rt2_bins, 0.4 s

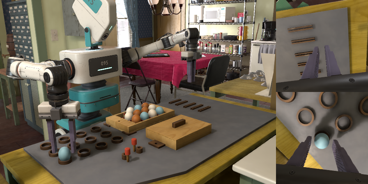R 513 -508 61, 0 0 -100, 76 64 0, 56. L 471 360 138, 0 0 -100, 9 100 0, 16. Base. Camera 1308 -964 494, -66 70 -26, 73 68 -3

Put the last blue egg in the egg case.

0 128 128 121 127 128 127 176 128 128 128 128 128 128 224 128 128 128
